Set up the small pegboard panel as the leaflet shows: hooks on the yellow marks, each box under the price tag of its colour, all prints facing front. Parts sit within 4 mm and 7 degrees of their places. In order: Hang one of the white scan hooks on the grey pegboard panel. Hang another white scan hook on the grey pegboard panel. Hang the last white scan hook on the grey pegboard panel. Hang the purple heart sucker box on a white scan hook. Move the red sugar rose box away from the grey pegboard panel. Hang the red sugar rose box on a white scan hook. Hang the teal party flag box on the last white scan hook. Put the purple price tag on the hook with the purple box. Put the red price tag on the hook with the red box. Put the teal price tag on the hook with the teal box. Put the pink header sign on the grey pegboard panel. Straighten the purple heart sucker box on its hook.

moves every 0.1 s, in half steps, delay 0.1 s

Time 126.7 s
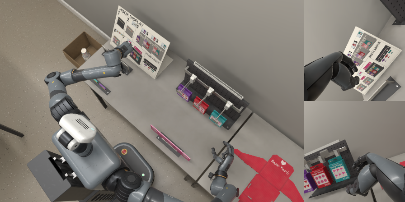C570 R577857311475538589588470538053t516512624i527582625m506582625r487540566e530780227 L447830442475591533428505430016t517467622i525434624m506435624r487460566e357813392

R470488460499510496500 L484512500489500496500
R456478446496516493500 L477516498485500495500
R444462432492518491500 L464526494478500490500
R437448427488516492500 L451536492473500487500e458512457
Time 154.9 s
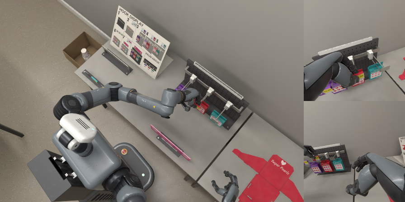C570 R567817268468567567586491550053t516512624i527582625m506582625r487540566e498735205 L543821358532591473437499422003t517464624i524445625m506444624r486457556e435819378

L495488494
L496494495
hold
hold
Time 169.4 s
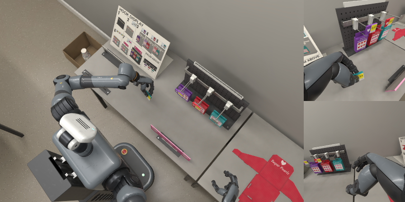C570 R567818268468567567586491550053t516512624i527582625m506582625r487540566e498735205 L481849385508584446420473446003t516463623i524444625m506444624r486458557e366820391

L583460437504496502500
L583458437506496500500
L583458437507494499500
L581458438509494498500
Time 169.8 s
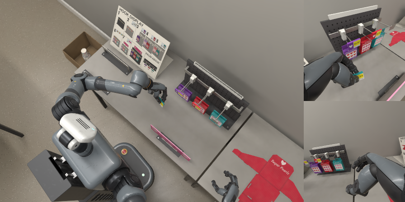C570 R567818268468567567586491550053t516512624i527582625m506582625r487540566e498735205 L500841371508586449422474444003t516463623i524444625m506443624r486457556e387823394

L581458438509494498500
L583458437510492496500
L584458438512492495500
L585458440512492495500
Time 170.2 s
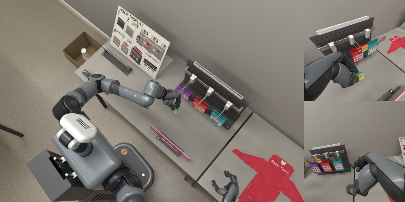C570 R567818268468567567586491550053t516512624i527582625m506582625r487540566e498735205 L518832358512589456425479438003t516463623i524444625m506443624r486457556e411822392

L588462443512490492500
L590464446512490490500
L590466451512490490500
L590470457511492491500e577444470
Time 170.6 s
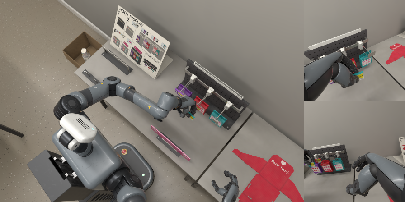C570 R567818268468567567586491550053t516512624i527582625m506582625r487540566e498735205 L538824346519592465428489431003t516463623i524444625m506443624r486457556e433815384

L576480469508494491500e559432489
L560486480506494489500e541436499
L537492491503496492500e524460498
L524496498500498494500
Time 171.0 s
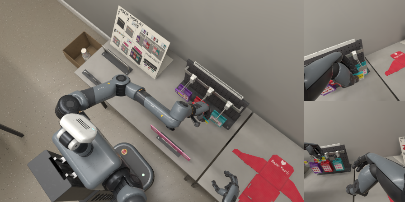C570 R567818268468567567586491550053t516512624i527582625m506582625r487540566e498735205 L553820339526592472431498427003t516463623i524444625m506443624r486457556e447802380

L529496496500498494500
L536496493502498493500
L539496493502498493500
L533498495503498495500
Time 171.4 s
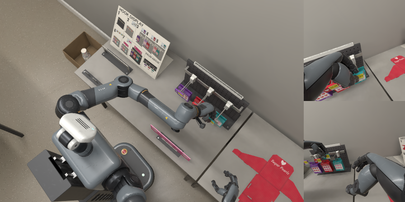C570 R567818268468567567586491550053t516512624i527582625m506582625r487540566e498735205 L560819338530592474432501427003t516463623i524444625m506443624r486457556e451799377

L520498499
L508498501500500497500
hold
hold
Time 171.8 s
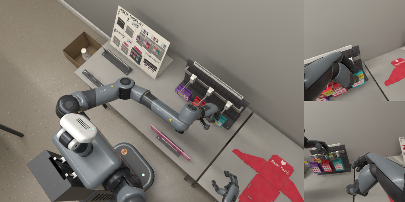C570 R567818268468567567586491550053t516512624i527582625m506582625r487540566e498735205 L564818338532591475433503426003t516463623i524444625m506443624r486457556e453797374

L500500500
hold
hold
Lt503488496m500505498
hold
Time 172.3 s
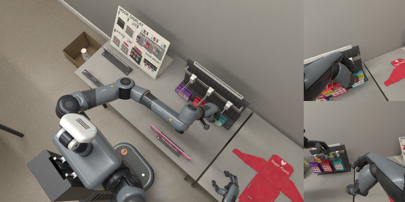C570 R567818268468567567586491550053t516512624i527582625m506582625r487540566e498735205 L564819338532591475433504426003t516463623i524444625m506443624r486457556e453797374

hold
hold
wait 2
L504510505498498501500
L508518509500496503500
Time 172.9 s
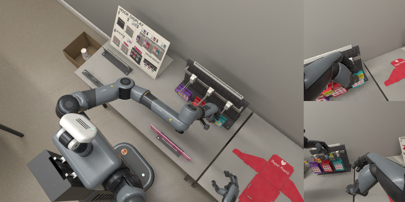C570 R567818268468567567586491550053t516512624i527582625m506582625r487540566e498735205 L564819338532591475433503426003t516463623i524444625m506443624r486457556e453797374

L508518509500496503500
L508512506
L505512506
L504514505
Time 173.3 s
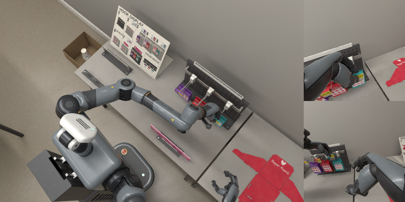C570 R567818268468567567586491550053t516512624i527582625m506582625r487540566e498735205 L566822339531592475434502425003t516463623i524444625m506443624r486457556e454798372

L501516504
L500520503
L500522500
L500520500
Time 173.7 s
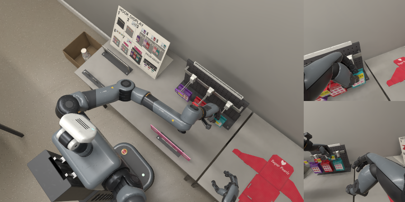C570 R567817268468567567586491550053t516512624i527582625m506582625r487540566e498735205 L566826340532592475434502425003t517463623i524444625m506444624r486457556e453799372

L500512500
L498506501
hold
hold
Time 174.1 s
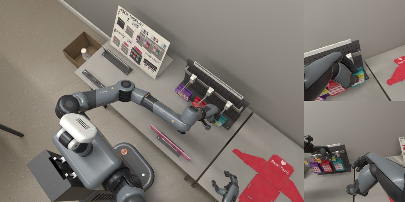C570 R567818268468567567586491550053t516512624i527582625m506582625r487540566e498735205 L566828340532591475434502425003t517463623i524444625m506444624r486457556e453800372

hold
L500500500503500497500
L500500500506500495500e498498507
L500502500505500493500
L499502498506500495500t501490497i500506498m500503499
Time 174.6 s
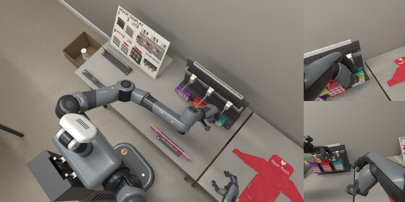C570 R567818268468567567586491550053t516512624i527582625m506582625r487540566e498735205 L566828340533591477434505425003t517463623i524444625m506444624r486457556e453800372

Lt500497499i500502499m500501499
L500502500502500499500t500501500i500499500m500499500
Lt500501500i500499500m500499500
Lt500502500i500498500m500498500
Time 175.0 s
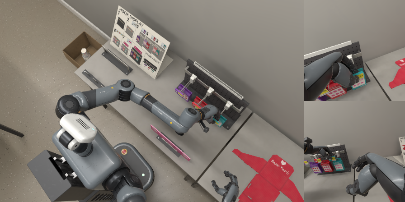C570 R567818268468567567586491550053t516512624i527582625m506582625r487540566e498735205 L566828340536591480435509425005t517464624i524443625m506443624r486457556e452800373

Lt500502500i500498500m500497500
Lt500506500i501494500m500494500r500501502
L500498500t500507500i501492500m500493500r500502505
Lr500503506
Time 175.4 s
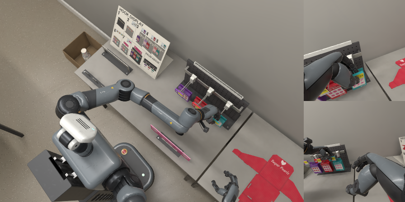C570 R567818268468567567586491550053t516512624i527582625m506582625r487540566e498735205 L566829340536591480435509425011t517467624i525440625m506439624r486457557e452801373

Lr500502507
Lr500501505
Lr500500504
L498496501
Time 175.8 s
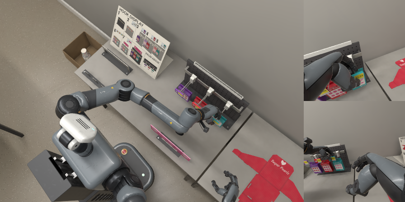C570 R567818268468567567586491550053t516512624i527582625m506582625r487540566e498735205 L566828340536591480435509425022t516473624i525434625m506434624r487460565e452801373

L493482504
L485466507t500502500i500499500m500498501
L477456510
L474454509i500499500m500498500
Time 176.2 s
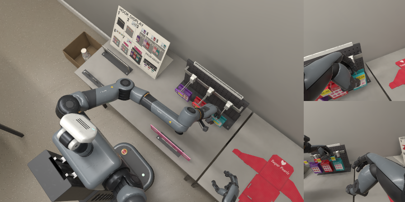C570 R567818268468567567586491550053t516512624i527582625m506582625r487540566e498735205 L565825340536591480435509425023t516473624i525433625m506434624r487460567e452800374

L474468504499500498500i500499500
L479486500i500499500
L475498495e486504515
L465500493497498500500e482508519
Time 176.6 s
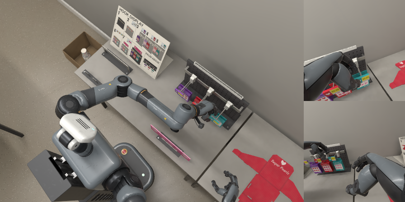C570 R567818268468567567586491550053t516512624i527582625m506582625r487540566e498735205 L560818341537591479435509425026t516474624i525432625m506432624r487460567e449800378

L444508487496498498500
L425518483496500498500
L412530481494502500500
L408542479494502500500e443544526
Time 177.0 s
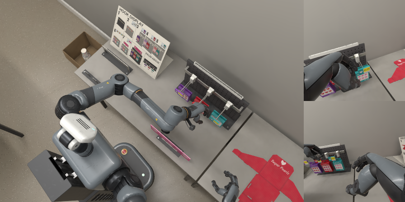C570 R567818268468567567586491550053t516512624i527582625m506582625r487540566e498735205 L548820339538590477435508424026t516474624i525432625m506432624r487460567e443805383

L409552478496502501500e440542523
L412562478495500504500e439542515
L419568477495500504500e440542510
L422574477495502504500e440540507
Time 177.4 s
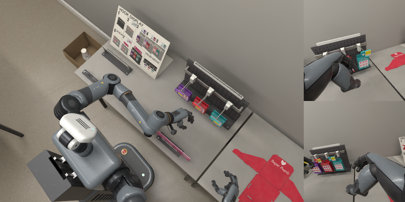C570 R567817268468567567586491550053t516512624i527582625m506582625r487540566e498735205 L529830334538589474435505424026t516474624i525432625m506432624r487460567e430815387

L426578479e439536505
L431580481497502503500e440532501
L439576481498502504500e448526500
L449570483498502504500e456520498
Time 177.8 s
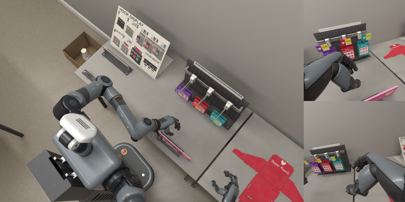C570 R567817268468567567586491550053t516512624i527582625m506582625r487540566e498735205 L513847329536589471434503425026t516474624i525432625m506432624r487460567e416823389

L464554489e469514498
L477536491498500501500
L489520496
L494508500
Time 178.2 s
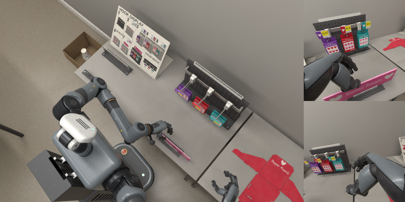C570 R567818268468567567586491550053t516512624i527582625m506582625r487540566e498735205 L504858326535589470433501425026t516474624i525432625m506432624r487460567e409826388

hold
L500500500
hold
hold
L506512495
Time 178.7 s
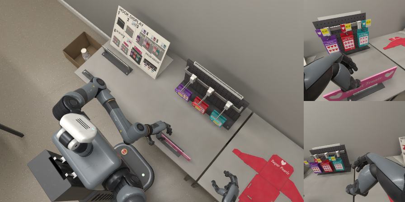C570 R567818268468567567586491550053t516512624i527582625m506582625r487540566e498735205 L503859326534589470434500425026t516474624i525432625m506432624r487460567e408826388

L511528488500502503500
L513540484
L514542483e513508484
L515540484
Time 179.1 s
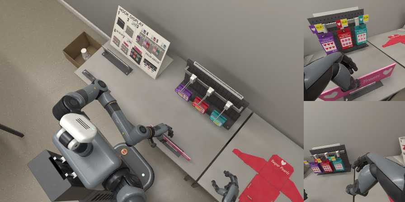C570 R567818268468567567586491550053t516512624i527582625m506582625r487540566e498735205 L506866324533589470433499426026t516474624i525432625m506432624r487460567e410828386

L512534487t500497500i500503500m500502500
L511528491t500495500i499506500m500505500
L509522492
L505514496t500496500i499506500m500505500
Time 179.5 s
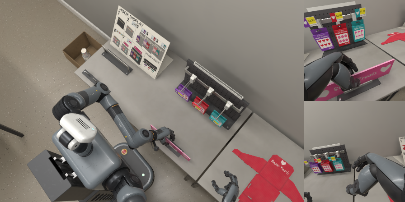C570 R567818268468567567586491550053t516512624i527582625m506582625r487540566e498735205 L509873321533589470433500426019t516471624i525436625m506435624r487460567e412830382

Lt500496500i499506500m500505500
Lt500496500i499506500m500505500
Lt500496500i499506499m500505500
Lt500496500i499507499m500505500
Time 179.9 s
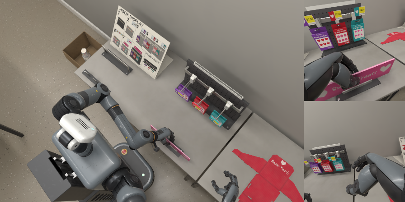C570 R567818268468567567586491550053t516512624i527582625m506582625r487540566e498735205 L509874321533589470433500426008t516466624i524443625m506441624r487460566e413830381

Lt500495500m500505500
Lt501500500i500499500m500505500
Lt501497499i500502499m500501499
Lt501491497i500505498m500502498r500500499
Lt501485495i499508497m500505497r500500497
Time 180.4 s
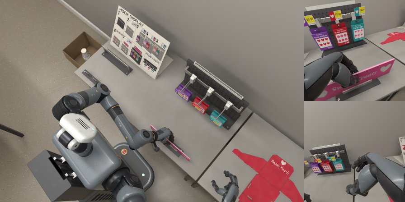C570 R567818268468567567586491550053t516512624i527582625m506582625r487540566e498735205 L509874321533589470433500426003t517465624i524446625m506446625r487460566e413830381

Lt502484494i499508497m500506497
Lt502487496i499507498m500505498r500500497
L500498500t501490497i499506498m500503498r500500497
L500480500m500504498
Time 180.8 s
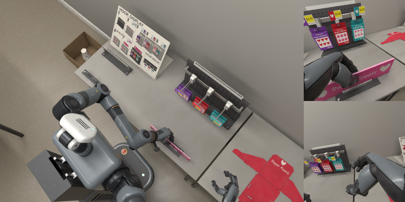C570 R567818268468567567586491550053t516512624i527582625m506582625r487540566e498735205 L509874321533589470433500426000t517463623i524446625m506446624r487460563e413830381

L501458502r500500497e508490512
L507436508497500500500e513484515
L513422518497498500500m500503499r500499497e514480517
L521416527497498500500e516478518
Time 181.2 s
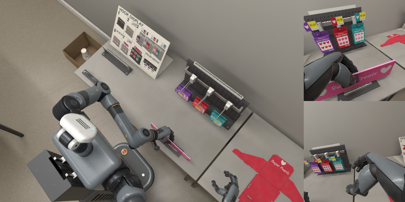C570 R567818268468567567586491550053t516512624i527582625m506582625r487540566e498735205 L509866321533589469433499426001t516463623i524447625m506446624r487460559e414829383

L526416533494496500500e517476520
L530418538494496500500m500504498r500499499e519474518
L531418539494498500500e519472518
L532420541494500500500e520472517
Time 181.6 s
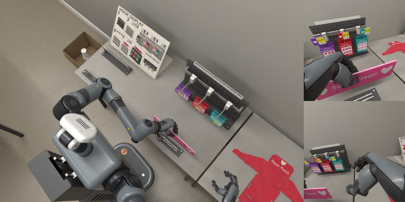C570 R567818268468567567586491550053t516512624i527582625m506582625r487540566e498735205 L515848328534588466435497424001t516463623i524447625m506445624r487459557e418823387

L535422544496500498500e523470517
L536424545496500498500e523468514
L538424547496500501500e525466513
L538428547496500501500e525464513
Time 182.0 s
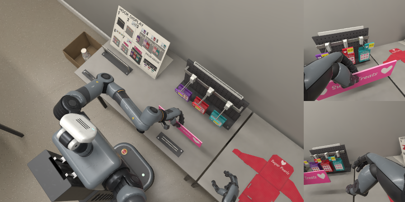C570 R567817268468567567586491550053t516512624i527582625m506582625r487540566e498735205 L523831337535586463435494424001t516463623i524447625m506445624r487458557e422817391

L541430547497500500500e526464512
L543430550497500500500e528462511
L544432551497500500500e526460509
L547434554497500500500e528458508
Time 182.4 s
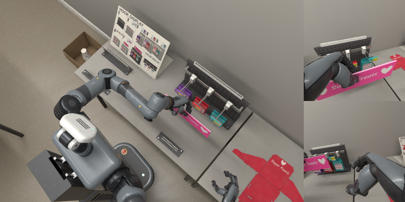C570 R567818268468567567586491550053t516512624i527582625m506582625r487540566e498735205 L531815348534585461435491425001t516463623i524447625m506445624r487458557e428809393

L548438556e528456505
L550440558
L550444558t502490497r500499500
L551448559500502497500t502489497
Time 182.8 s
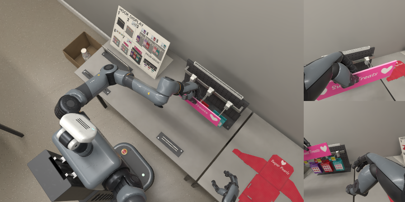C570 R567817268468567567586491550053t516512624i527582625m506582625r487540566e498735205 L542802360533585459434490425001t516463623i524447625m506445624r487458557e434799394

L555450561t502487496i499507497m500505498
L556456562503500497500t502486495i499508497m500506497
L556462562506500495500t502485495
L550472555506500495500
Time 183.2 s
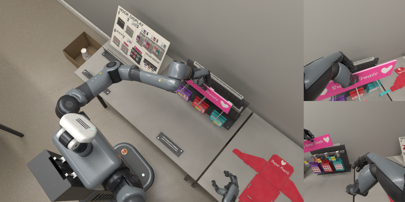C570 R567818268468567567586491550053t516512624i527582625m506582625r487540566e498735205 L554791373534585459433491426000t516463623i524447625m506446624r486457557e441790393

L541480544505498496500i499509496
L529488530505498496500
L519494518
L518494521503500497500t502488496i499507497m500505498
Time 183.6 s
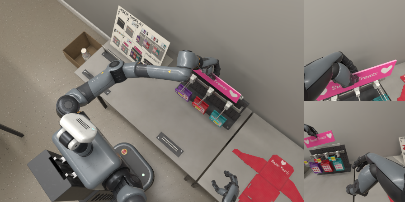C570 R567818268468567567586491550053t516512624i527582625m506582625r487540566e498735205 L563787383536585462433495426000t516463623i524447624m506446624r486457557e446783390

L524492527503500495500t502490497i499506498m500504498
L528494529503500495500
L525496526505500496500t502489496i499508497
L514496517503500497500i499507497
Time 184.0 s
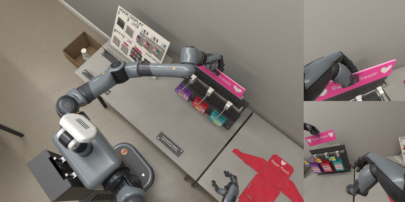C570 R567818268468567567586491550053t516512624i527582625m506582625r487540566e498735205 L568785388538585464433498426001t517463623i524446625m506446624r486457557e449780388

L505500506t502490497
hold
hold
hold
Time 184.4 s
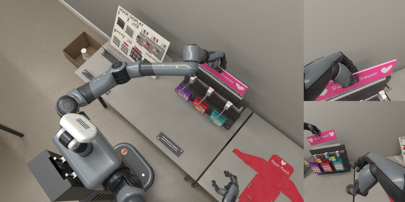C570 R567818268468567567586491550053t516512624i527582625m506582625r487540566e498735205 L571785390539585465433500426001t517463623i524447624m506446624r486457557e450778386

hold
hold
L503508503500498500500
L504518505502496499500e498502504
L505522503502494499500e497506503
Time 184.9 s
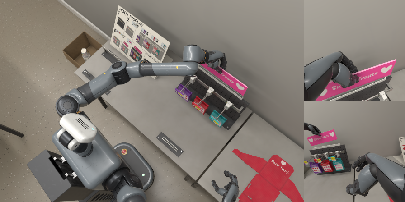C570 R567818268468567567586491550053t516512624i527582625m506582625r487540566e498735205 L571786391539585465434500425001t517463623i524447624m506446624r486457557e450779386

L505516503
L503510503500496500500
hold
hold
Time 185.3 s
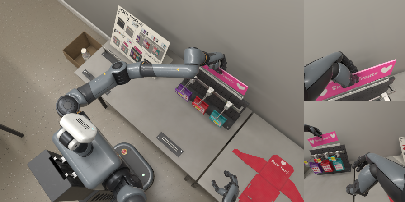C570 R567818268468567567586491550053t516512624i527582625m506582625r487540566e498735205 L572790391541585467436501423001t517463623i524447624m506446624r486457557e450780386

L500500500
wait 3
L499508498
L500516497
L500520500
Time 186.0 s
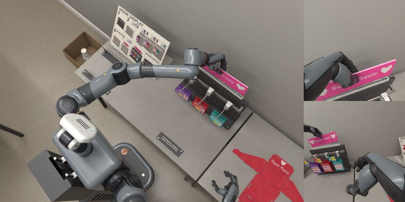C570 R567818268468567567586491550053t516512624i527582625m506582625r487540566e498735205 L572791391541585467436501423001t517463623i524447624m506446624r486457557e450780386

L498518501500500503500
L500518500501500504500
L502516499504500505500
L502516499505500503500
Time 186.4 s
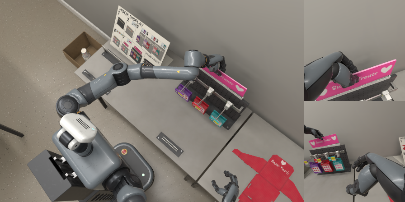C570 R567818268468567567586491550053t516512624i527582625m506582625r487540566e498735205 L572795391539586468436500423001t517463623i524447624m506446624r486457557e450782386

L503514497504500505500
L503514497504500505500
L503512497504500505500
L500510497
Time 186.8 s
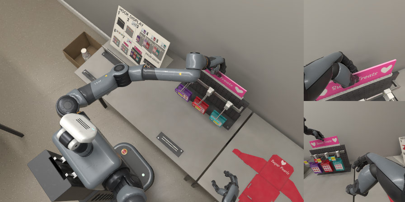C570 R567818268468567567586491550053t516512624i527582625m506582625r487540566e498735205 L573798391536589471436500423001t517463623i524447624m506446624r486457557e451782384

hold
L498502501
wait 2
Lt501492498i500505499m500502499
Lt500497499i500502499m500501499
Lt500501500i500499500m500499500
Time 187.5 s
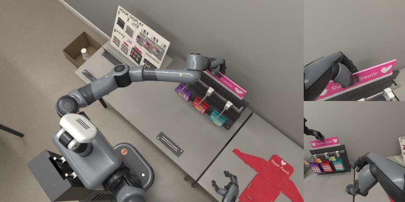C570 R567818268468567567586491550053t516512624i527582625m506582625r487540566e498735205 L573799390535589471436500423001t517463624i524446625m506445624r486457557e452782384

Lt500501500m500499500
Lt500502500i500498500m500498500
Lt500502500i500498500m500497500
Lt500506500i501493500m500494500r500501501
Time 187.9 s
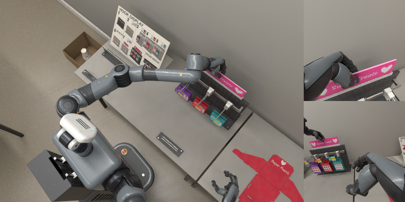C570 R567818268468567567586491550053t516512624i527582625m506582625r487540566e498735205 L573799391535589471436500423005t516466624i524445625m506443624r486457557e452782384

Lt500506500i501491500m500492500r500501505
Li501492500r500503506
Lr500502507
Lr500502504
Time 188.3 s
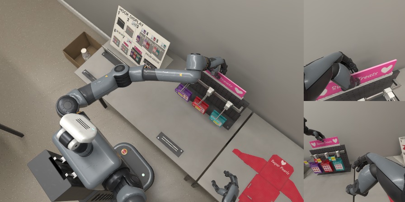C570 R567818268468567567586491550053t516512624i527582625m506582625r487540566e498735205 L573799391535589471436500423019t516471624i525436625m506436624r487460562e452782384

Lr500500504
L500502500t500501500i500499500m500498500r500500504
L495490504r500499504
L489476509t500503500i500497500m500497500r500499504
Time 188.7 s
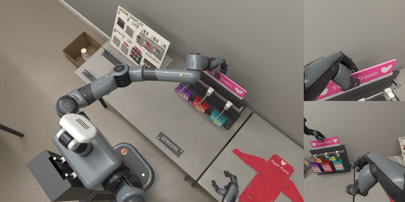C570 R567817268468567567586491550053t516512624i527582625m506582625r487540566e498735205 L572799391535589471436500423021t516472624i525434625m506434624r487460566e452782384

L479458513t500503500i500497500m500497500r500499501
L465448509r500500499
L446456496t501505500i500495500m500496500
L432474482t501503500i500498500m500498500e450518546
